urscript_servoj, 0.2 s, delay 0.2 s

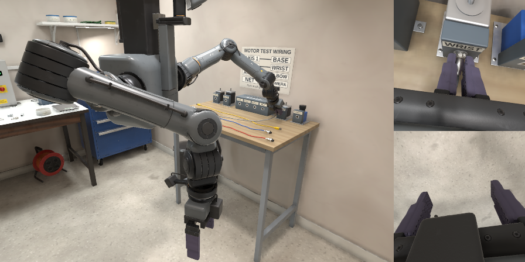R joints -39 117 24 116 -64 11 133, 400 -422 41, 0 0 -100, 0 -100 0, 94. L joints -44 124 3 84 -42 -16 -5, 504 723 55, 30 61 -73, 90 -44 0, 14. Torso joints 385. Base. Camera 560 -856 497, -34 87 -36, 93 37 0
servoj([-0.6817, 2.0502, 0.4162, 2.0186, -1.1245, 0.1951, 2.3195]) # right
rq_move(0) # right
servoj([-0.7755, 2.1627, 0.0551, 1.4737, -0.7272, -0.2710, -0.0841]) # left
rq_move(218) # left
set_torso([0.385])
set_base([0.000, 0.000, 0.0000])

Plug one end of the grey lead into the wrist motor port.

servoj([-0.7757, 2.1579, 0.0500, 1.5030, -0.7210, -0.3241, -0.0660]) # left
rq_move(172) # left
set_base([0.000, 0.000, 0.0002])
